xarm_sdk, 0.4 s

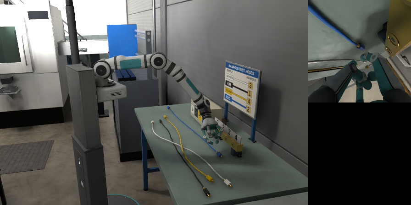R 517 -544 73, -23 -66 -71, -23 -67 70, 39, tips 0 28 100, 16 -5 147, 16 21 108, -16 22 108, -16 -5 147. Base. Camera -529 -1546 776, 50 81 -30, 84 -53 -2
arm.set_servo_cartesian([516.5, -544.2, 72.6, 135.4, -0.1, -19.1])
arm.set_gripper_position(207)
arm.move_thumb(0.0, 27.9, 99.9)
arm.move_index(15.5, -4.6, 146.9)
arm.move_middle(16.2, 21.4, 108.4)
arm.move_ring(-15.7, 22.1, 108.4)
arm.move_little(-15.6, -5.0, 146.8)
base.move(0.0, 0.0, 0.0)

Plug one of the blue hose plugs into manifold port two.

arm.set_servo_cartesian([520.1, -558.6, 46.0, 135.2, -0.1, -16.8])
arm.move_thumb(0.0, 27.6, 99.7)
arm.move_index(15.7, -4.6, 147.0)
arm.move_middle(15.7, 21.0, 108.9)
arm.move_ring(-16.4, 21.7, 108.3)
arm.move_little(-15.8, -5.3, 146.3)
base.move(0.1, 0.1, 0.0)
